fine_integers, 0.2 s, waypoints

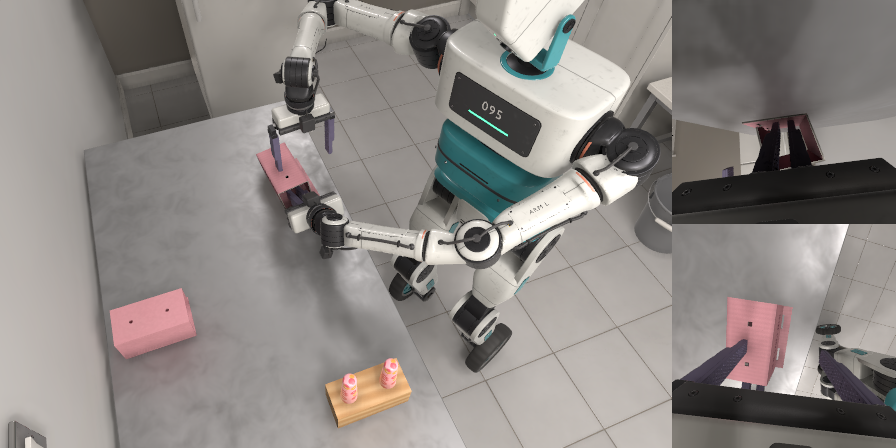R 344 -358 85, 0 0 -100, -97 26 0, 128. L 407 -325 19, -22 -86 -46, 97 -25 0, 14. Base. Camera 883 373 1027, -39 -44 -81, -75 66 0
34364,-35787,8532,-19099,24940,4,12793,40687,-32499,1852,17764,13731,-10801,1373,0,0,0

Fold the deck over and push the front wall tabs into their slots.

34539,-35974,8128,-19102,24996,114,12800,40900,-31958,-879,18247,14171,-10334,1373,1,0,0
